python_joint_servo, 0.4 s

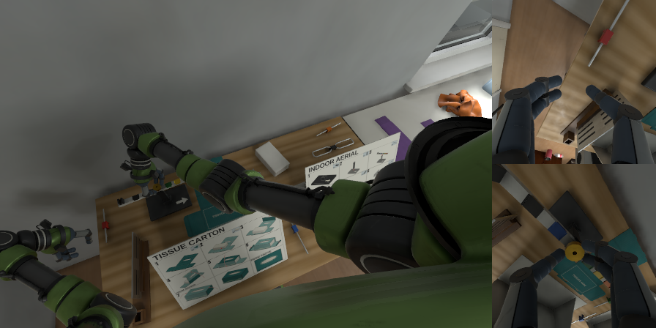R joints -34 44 43 37 -102 70, 546 165 934, 0 0 -100, 84 -55 0, 25, tips 0 -22 145, 12 20 146, -12 20 146. L joints 43 10 89 40 -110 81, 437 459 891, 0 0 -100, 38 -92 0, 36, tips 0 27 145, 12 -26 146, -12 -26 146. Torso joints 719. Base. Camera 97 -20 1708, 47 -19 -87, -36 -93 0
right.servo_j([-0.585, 0.762, 0.753, 0.646, -1.782, 1.216])
right.gripper.move(0.025)
right.move_thumb(0.000, -0.022, 0.145)
right.move_index(0.012, 0.020, 0.146)
right.move_middle(-0.012, 0.020, 0.146)
left.servo_j([0.744, 0.172, 1.562, 0.698, -1.920, 1.407])
left.gripper.move(0.036)
left.move_thumb(0.000, 0.027, 0.145)
left.move_index(0.012, -0.026, 0.146)
left.move_middle(-0.012, -0.026, 0.146)
torso.move(0.719)
base.move(0.000, 0.000, 0.000)

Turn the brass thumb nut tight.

right.servo_j([-0.588, 0.531, 1.153, 0.626, -1.368, 2.005])
right.gripper.move(0.005)
right.move_thumb(0.000, -0.008, 0.140)
right.move_index(0.012, 0.009, 0.143)
right.move_middle(-0.012, 0.009, 0.143)
left.servo_j([0.744, 0.173, 1.559, 0.698, -1.919, 1.406])
